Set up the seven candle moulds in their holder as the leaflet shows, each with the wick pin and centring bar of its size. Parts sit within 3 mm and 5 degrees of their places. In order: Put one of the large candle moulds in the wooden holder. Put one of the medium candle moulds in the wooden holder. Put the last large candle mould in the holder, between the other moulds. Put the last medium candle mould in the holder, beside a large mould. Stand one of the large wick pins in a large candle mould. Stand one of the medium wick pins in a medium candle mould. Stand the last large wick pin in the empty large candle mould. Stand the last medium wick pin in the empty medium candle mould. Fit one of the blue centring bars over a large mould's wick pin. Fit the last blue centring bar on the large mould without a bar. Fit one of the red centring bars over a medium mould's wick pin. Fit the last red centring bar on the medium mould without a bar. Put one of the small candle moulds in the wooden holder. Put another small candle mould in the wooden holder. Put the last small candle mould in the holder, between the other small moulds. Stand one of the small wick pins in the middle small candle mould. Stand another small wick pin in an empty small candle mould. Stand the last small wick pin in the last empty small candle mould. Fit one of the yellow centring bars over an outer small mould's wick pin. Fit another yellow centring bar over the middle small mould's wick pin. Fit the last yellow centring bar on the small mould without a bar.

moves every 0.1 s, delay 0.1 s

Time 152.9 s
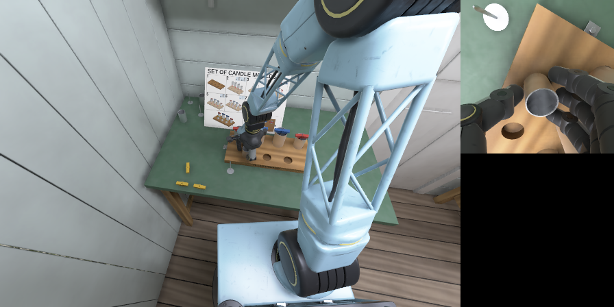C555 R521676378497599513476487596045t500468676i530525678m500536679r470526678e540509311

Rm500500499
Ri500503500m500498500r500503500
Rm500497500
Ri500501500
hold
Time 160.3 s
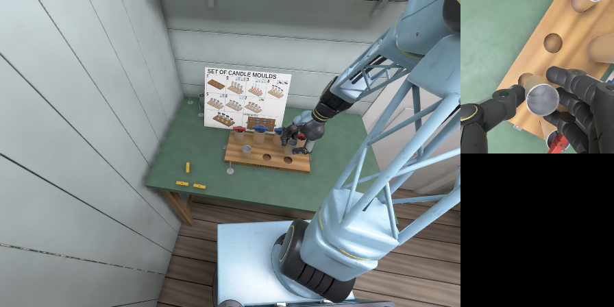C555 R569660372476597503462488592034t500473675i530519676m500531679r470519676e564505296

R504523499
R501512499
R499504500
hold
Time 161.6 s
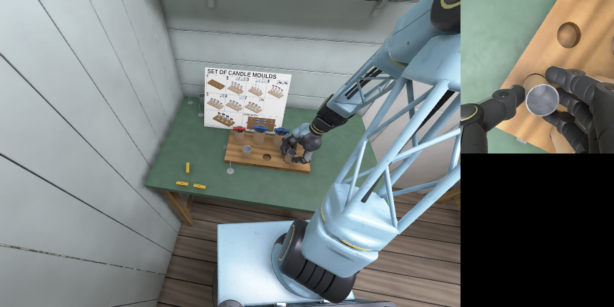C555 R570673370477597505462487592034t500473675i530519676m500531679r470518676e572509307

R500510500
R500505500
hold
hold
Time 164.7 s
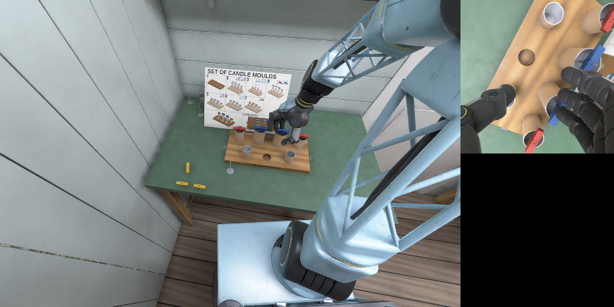C555 R551647381482598509469486594056t500459676i530539678m500538678r470538678e557502289

R440504526502505498500
R440503526502505498500
R441504526502505498500
R442504525503505497500
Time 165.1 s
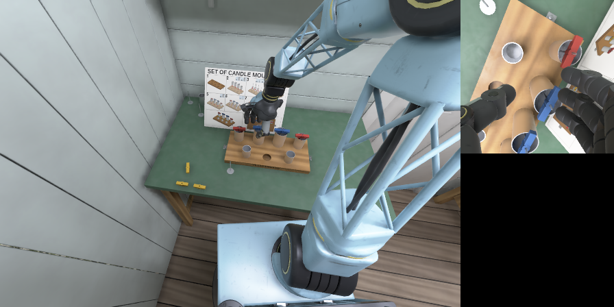C555 R526649392486598511475485596056t500459675i530539678m500538678r470538678e552504297

R442504525503505497500
R442503525502505497500
R443504527502505497500
R442504528502505497500
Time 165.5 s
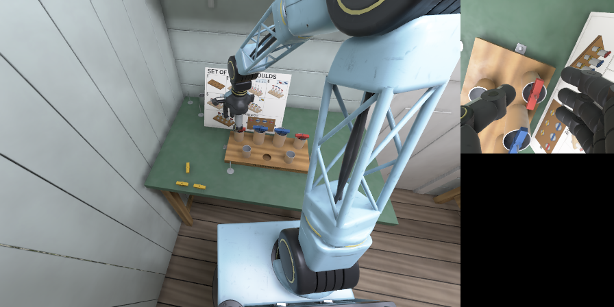C555 R499651404493599515482484597056t500459675i530539678m500538678r470538678e540510312

R442505529502506497500
R443505531502506497500
R445505533502506496500e463524530
R446505535502506496500
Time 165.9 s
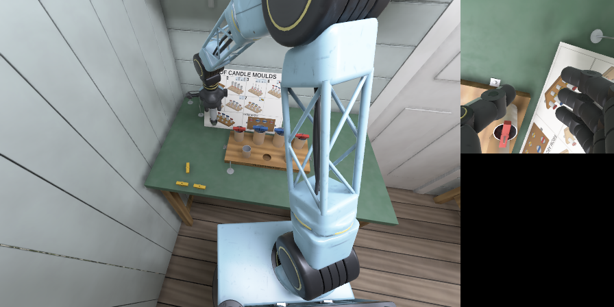C555 R475653417500599517490483598056t500459676i530539678m500538678r470538678e525519325

R451506537502506496500
R456506537502505497500
R466505534502504497500
R475504531502504498500
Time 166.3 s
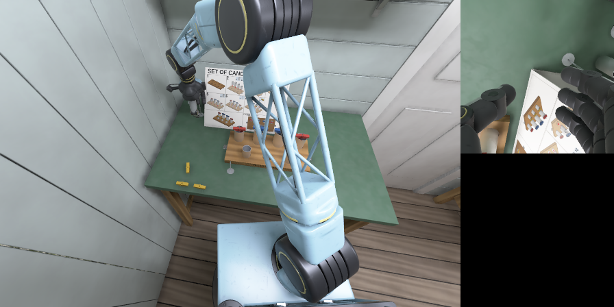C555 R457655432507598518497483598056t500459676i530539678m500538678r470538678e510532337

R481504530502503498500
R486504531501503498500
R490504532501503498500
R495504533501503499500
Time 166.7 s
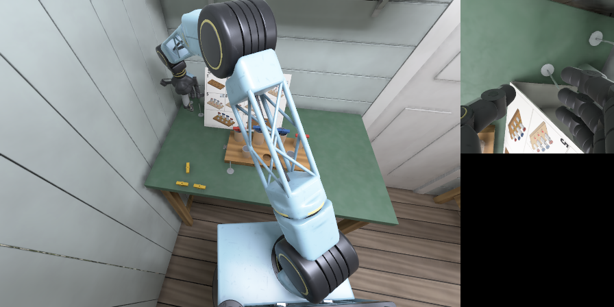C555 R450657445511598518501482598056t500459675i530539678m500538678r470538678e502543345

R501504532501502499500
R506505531501502499500
R508504531501502499500
R509504531501501499500
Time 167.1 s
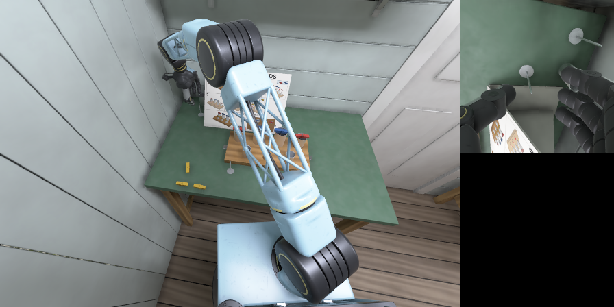C555 R451658459513597518504481598056t500459675i530539678m500538678r470538678e500554353

R510504532501501499500
R510505533501502499500
R510508533501502499500
R509513531501502499500
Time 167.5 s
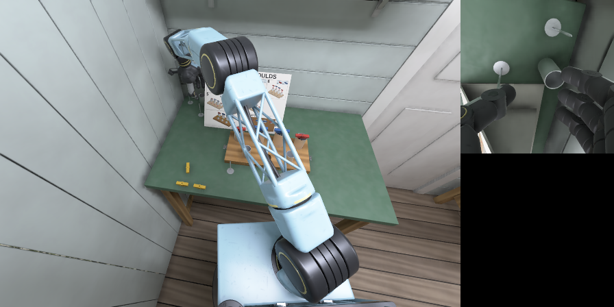C555 R455660471515597518506481598056t500459676i530539678m500538678r470538678e499562359

R508516523501501499500
R506517514
R503512506
R501504502
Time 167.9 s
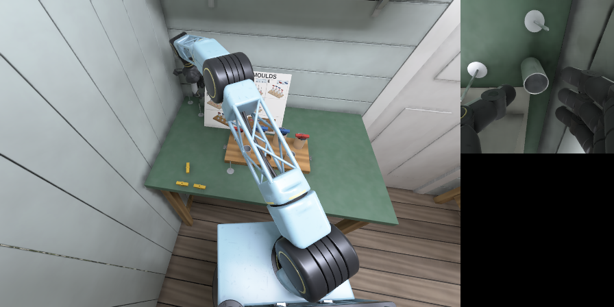C555 R458667479516597518507481598056t500459676i530539678m500538678r470538678e499575366

hold
hold
R501507501t500501500i500499500m500499500r500499500
R502515502
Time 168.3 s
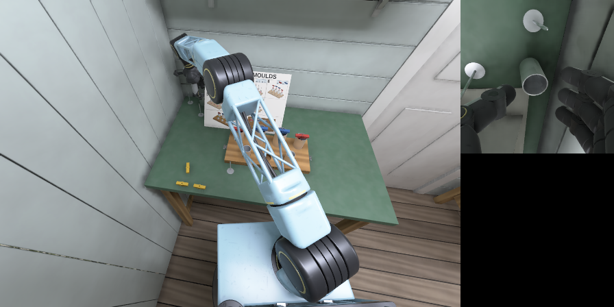C555 R458668479516597519507480598056t500459675i530539678m500538678r470538678e499576367

R502520502t500505500i500497500m500497500r500497500
R502519501500501500500t500502500
R501516500t500505500i500494500m500494500r500494500
R500514499500500500500t500507500i500492500m500492500r500492500
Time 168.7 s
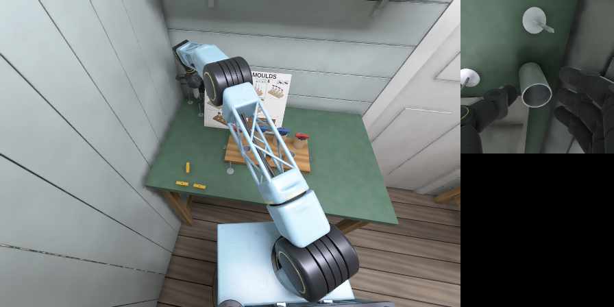C555 R459676480517597518508480598050t500462676i530535678m500535678r470535678e498579368

R500509499t500510500i500490500m500490500r500489500
Rt500501500i500499500m500499500r500499500
R500500500t500505499i500498499m500498499r500498499
R500500500t500509498i500497499m500495499r500497499
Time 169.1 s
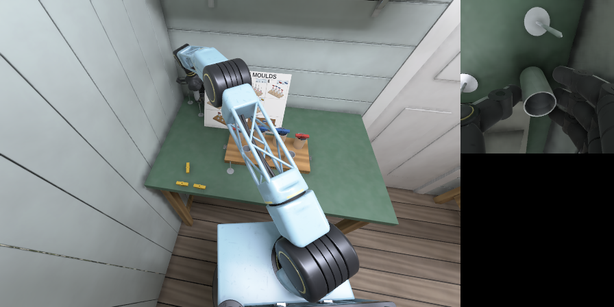C555 R459678480517597518507480598039t500467676i530529678m500530678r470529678e498580368

Rt500513496i500494498m500493498r500494498
Ri500495499
Rt500511497i500495499m500489498r500495499
Rt500509498
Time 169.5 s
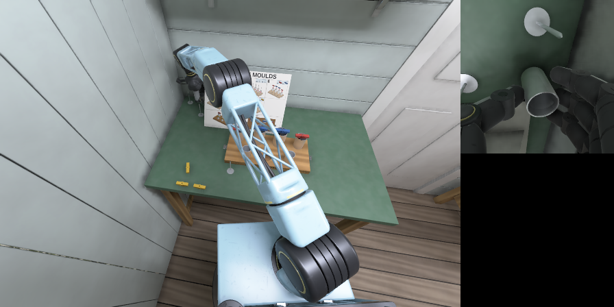C555 R459678480517597518507480598035t500473674i530524676m500531678r470523676e498580368

R500494499m500487497
R499486496t500509498i500498500m500486497r500498500
R497476493i500498500m500485496r500498500
R496470492
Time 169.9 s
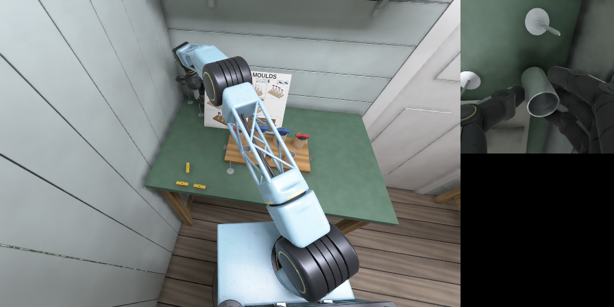C555 R458675479517597518507480598035t500473675i530521676m500531679r470521676e498578367

R496465491
R497464490
R497464489
R496465488
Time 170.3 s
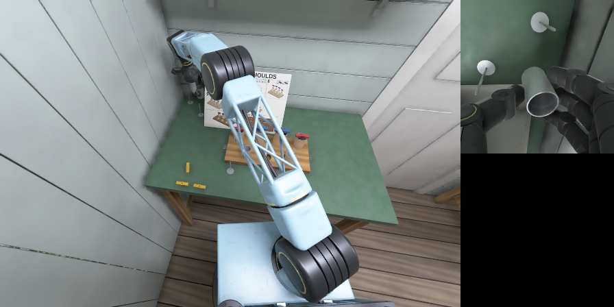C555 R457660475517597519507480598035t500473675i530520676m500531679r470519676e499569363

R496466488e504481491
R496466487
R497467487
R496468486
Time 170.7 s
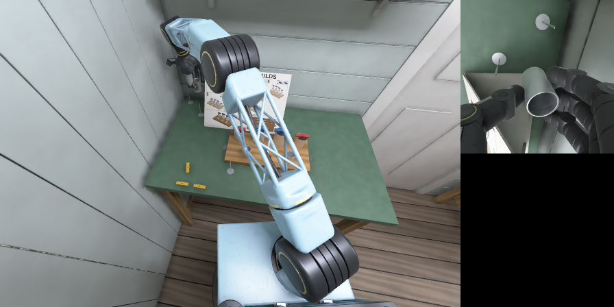C555 R455645469517597519507480598035t500473675i530520676m500531679r470519676e500558357

R496469486
R497471485
R498471483
R498471481
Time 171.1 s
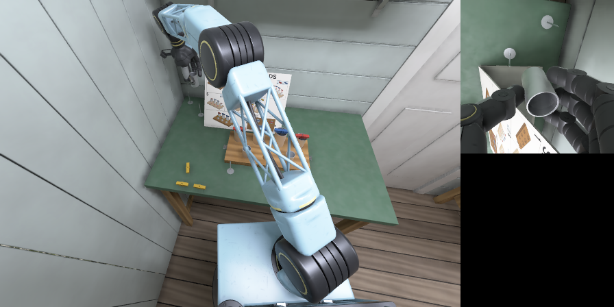C555 R453632463517597519507480598035t500473675i530520676m500531679r470519676e501550351

R498474478
R498476474
R500481469
R502488464
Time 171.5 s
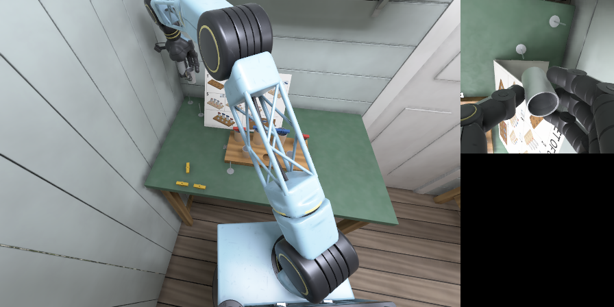C555 R453623452516597519507480598035t500473675i530520676m500531679r470519676e503540342

R508496458
R516502452
R527505450
R537508451
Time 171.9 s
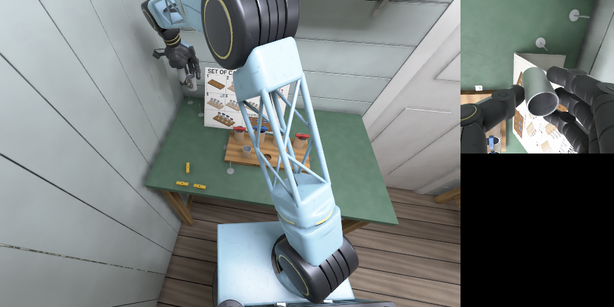C555 R459623433516597519507479598035t500473675i530520676m500531678r470519676e510525327

R544511455
R548512458
R551512461
R553513463499500499500
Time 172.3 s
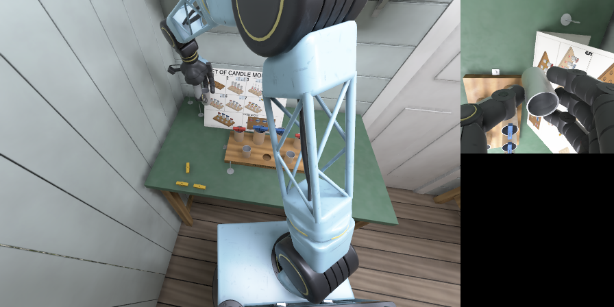C555 R479628415516597519507479598035t500473675i530520676m500531678r470519676e522513312

R554513465
R554514467
R556514468
R556514468
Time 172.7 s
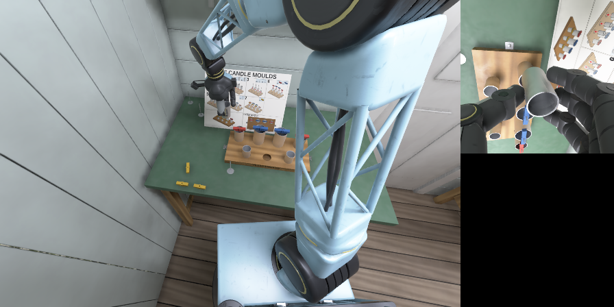C555 R499634402517597519507480598035t500473675i530520676m500531678r470519676e530507302

R556513469
R555513469
R555515469
R555518469
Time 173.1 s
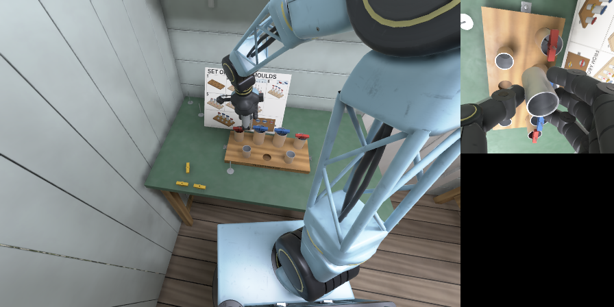C555 R525641387516597519507480598035t500473675i530520676m500531678r470519676e541502288

R549527472
R539538476
R527545481i500499500m500484496r500499500
R516546487
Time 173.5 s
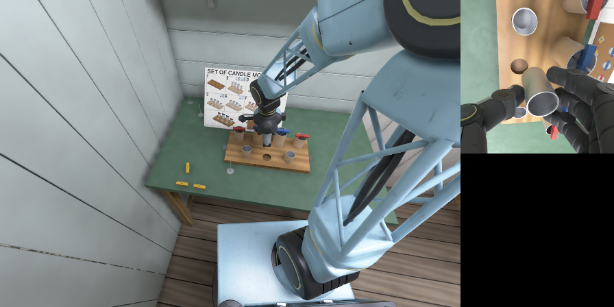C555 R541653378516597518507480598035t500473675i530520676m500531678r470519676e544502286

R507539492
R502528496
R501516497
hold
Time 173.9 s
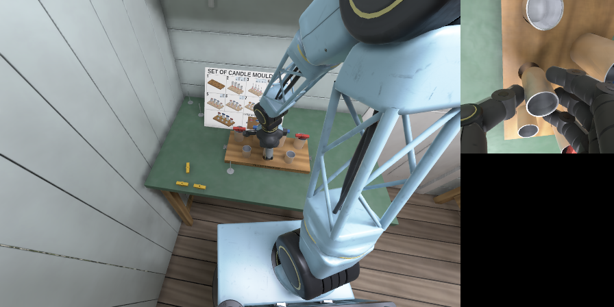C555 R544668375517597518507480598035t500472675i530519676m500530678r470518676e540505299

R500501500
hold
hold
R500505499
R501511497
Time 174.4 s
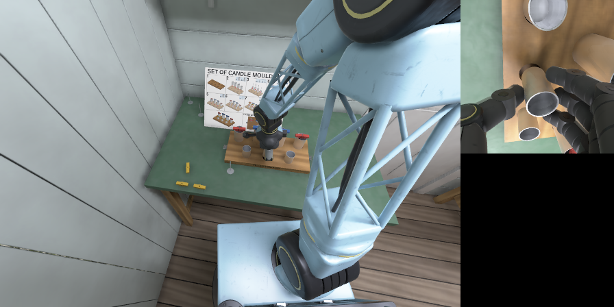C555 R544669375517597518507480598035t500472675i530519676m500530678r470518676e540505300

R501512498
R501510499
R500510500500500501500
R500511500
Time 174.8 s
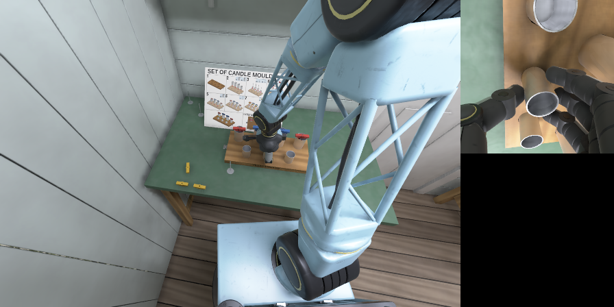C555 R545673374517597518507480598035t500472675i530519676m500530678r470518676e538506303

R500508499
hold
hold
hold
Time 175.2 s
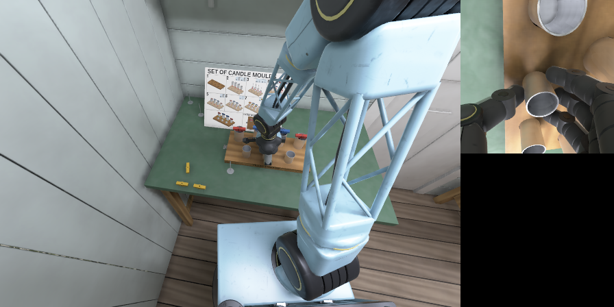C555 R544676374516597518508480598035t500472675i530519676m500530678r470518676e537508306

Rt500508498m500488497
Rt500503499m500496499
Rt500499500m500501500
Ri500501500r500501500
Rt500499500i500502500m500501500r500502500
Rt500499500
Rt500497500i500504500m500503500r500504500
Rt500492500i500510501m500506500r500510501
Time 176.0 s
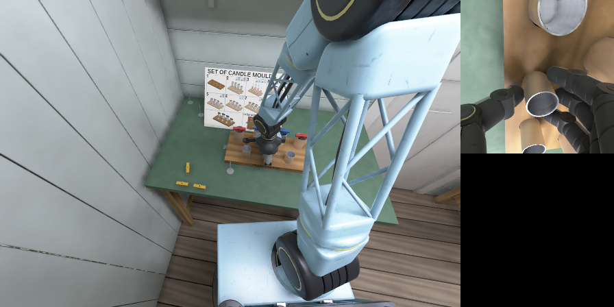C555 R544676374516597518508480598039t500470675i530521676m500533679r470520676e537508306

Rt500491500i500512501r500513501
Rt500494500i500511501m500503499r500511501
Rt500498500i500507501m500499499r500507501
Rr500504501
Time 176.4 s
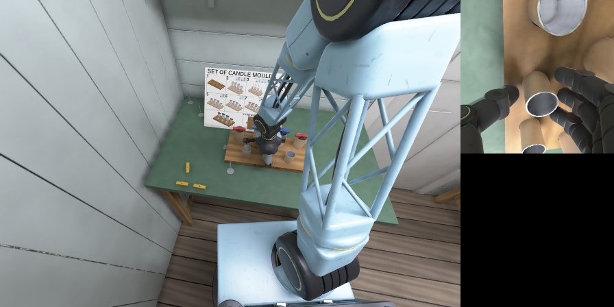C555 R544676374516597518508480598052t500463676i530532677m500538678r470532677e537508306

Rm500498500
hold
hold
R500490501m500499500
R499480500t500501500i500499500m500499500r500499500
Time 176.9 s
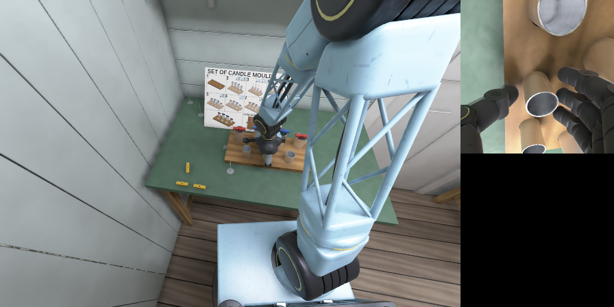C555 R545675374516597518507480598049t500463676i530534678m500535678r470535678e538507304

R494474498t500505500i500496500m500495500r500495500
R486474495500500501500t500508500i500492500m500492500r500492500
R473480491499500503500t500511500i500490500m500489500r500489500
R463487487499500504500t500511500i500489500m500489500r500490500
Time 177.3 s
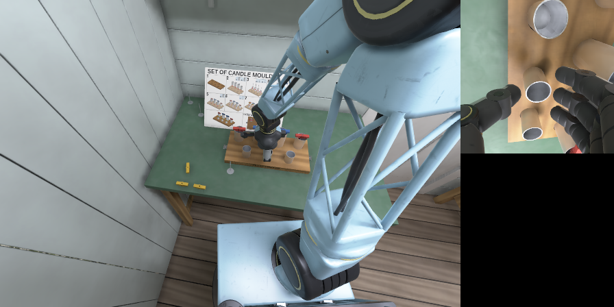C555 R538665372514597518508480598036t500469676i530528678m500529678r470528678e541503293

R457493486499500505500t500503500i500499500m500499500r500499500
R455495486499500505500i500501500m500499500r500499500
R456496485499500505500t500501500i500499500m500498500r500498500
R456497485499500505500i500499500m500498500r500499500
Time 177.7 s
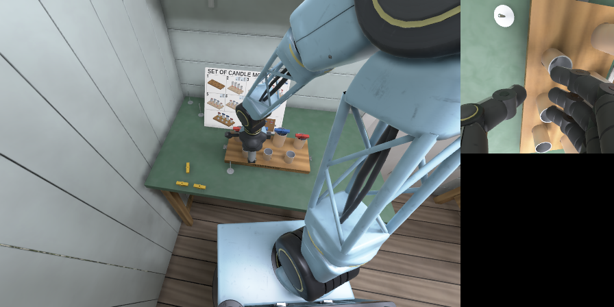C555 R522662367509598518509482598029t500473676i530525678m500525678r470524678e540503289

R458497485499500505500t500508498i500496499m500496499r500497499
R460498486499500505500t500502500i500499500m500498500r500498500
R469500490499500504500i500500501m500499500r500499500
R479503493t500504499i500498500m500497500r500497500
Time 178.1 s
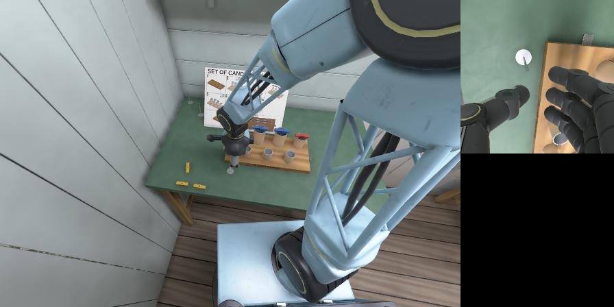C555 R504661360503599517510483598021t500477675i530523678m500521678r470521678e537502287

R489503497t500500501i500500501m500499500r500500501
R496501499i500499500r500500501
Rt500504499i500497499m500498499r500498499
Rt500499501i500498500m500500501r500499500
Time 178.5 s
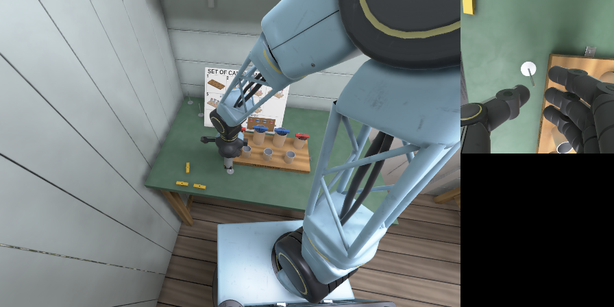C555 R501662359502599516510484598019t500478676i530522678m500520678r470521678e536503287

R500501500t500501500m500499500r500498499
R501508500t500503501i500496501m500497501r500496501
R502516500499500501500t500504500m500495500
R502520500t500505500i500495500r500496500
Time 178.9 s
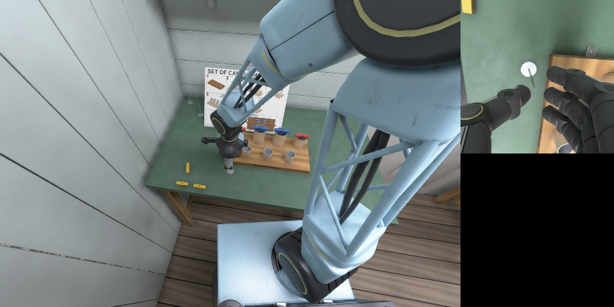C555 R502665359502599516510484598013t500481676i530518678m500517678r470517678e535503291

R501518500t500505500i500494500m500495500r500494500
R500511499t500505500i500494500m500495500r500494500
Rt500505500i500494500m500495500r500495500
Rt500505500i500494500m500495500r500494500
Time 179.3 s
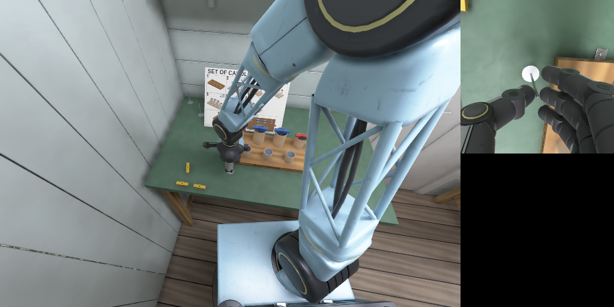C555 R502670359501599515511485598004t500485676i530513679m500513678r470512679e533505295

R501500500t500505500i500495500m500495500
Rt500502499i500499499m500498499r500499499
Rt500504498i500499499m500497498r500499499
Rt500504497i500500498m500496497
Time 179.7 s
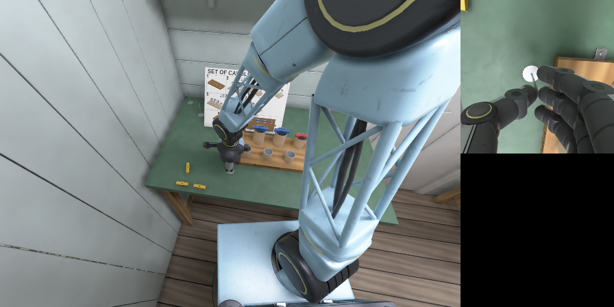C555 R502670359501599515511484598001t500488676i530508678m500512679r470508678e533505295

R500496500t500506498i500497499m500494498r500497499
R501490500
R504480501i500498500
R508472503t500504498
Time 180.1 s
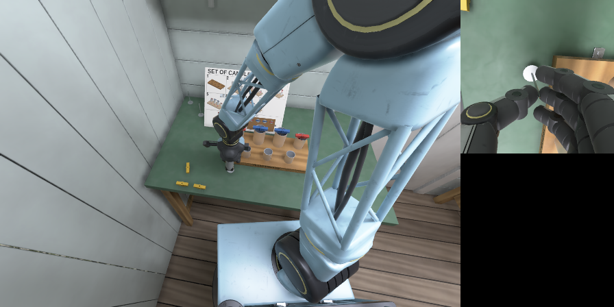C555 R503666360501599516511484598000t500489676i530506677m500512679r470506677e535503291

R515467506m500493497
R524466509
R535468513500500499500
R544472516
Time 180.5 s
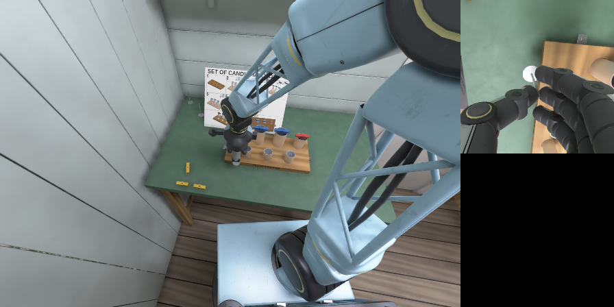C555 R512652363501599516510484598000t500489675i530506677m500512679r470505677e543501279

R551481518
R554489520
R551495519
R545499516
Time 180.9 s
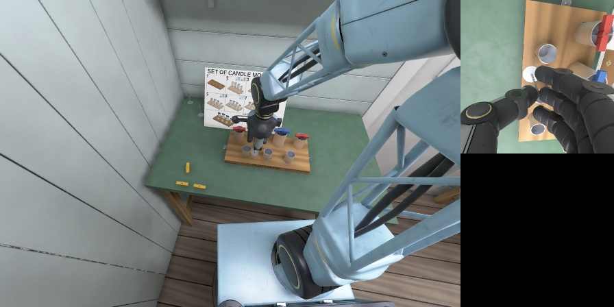C555 R531647370501599516510484598000t500489675i530506677m500512679r470505677e547500276

R535502512
R525503509
R514503505
R507503502
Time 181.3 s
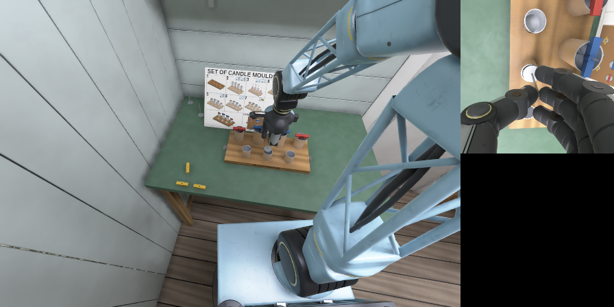C555 R544647375501599515510485598000t500489675i530506677m500512679r470505677e548500279

R503502501
hold
hold
hold
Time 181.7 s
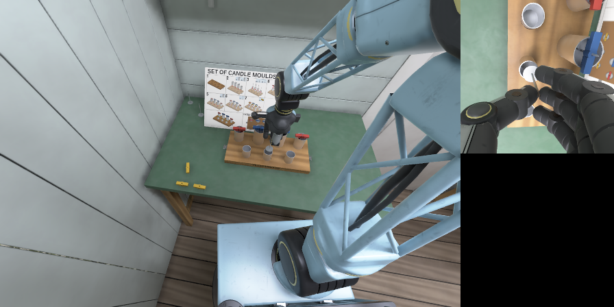C555 R545648375502599516510484598000t500489675i530506677m500512679r470505677e548501280

R499502499
R499504498
R499504498
R499504499
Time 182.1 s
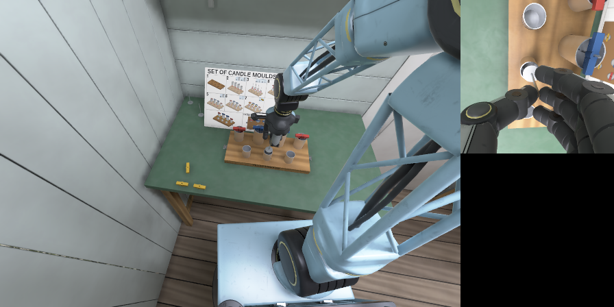C555 R545649374502599516510484598000t500489675i530506677m500512679r470505677e548501281

R499504499
R499504499
R500505499
R500508499
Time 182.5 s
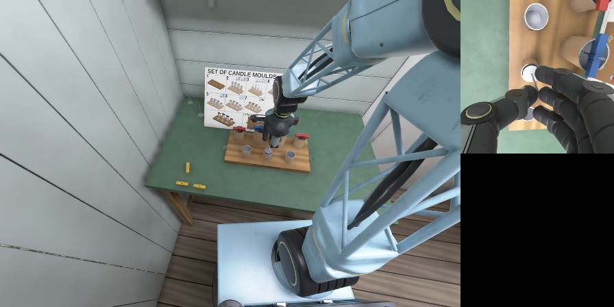C555 R545651374502599516510484598000t500489675i530506677m500512679r470505677e548501282

R500513500
R500518500
R500524500
R500527500
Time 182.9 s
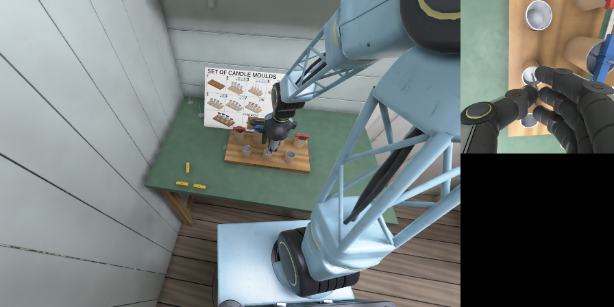C555 R545659374502599515510485598000t500489675i530506677m500512679r470505677e547502289

R500524500
R500518499
R500509499
hold
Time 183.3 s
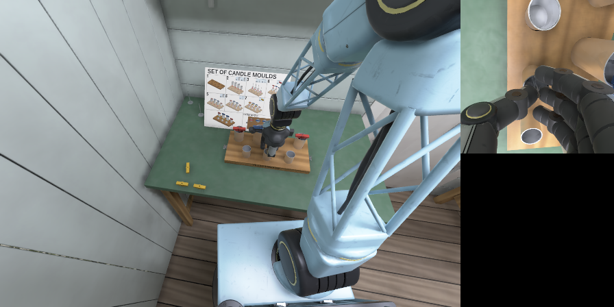C555 R545666374502599515510485598000t500489675i530506677m500512679r470505677e546504296

hold
hold
Rt500502500m500496499
Rt500500501m500499500
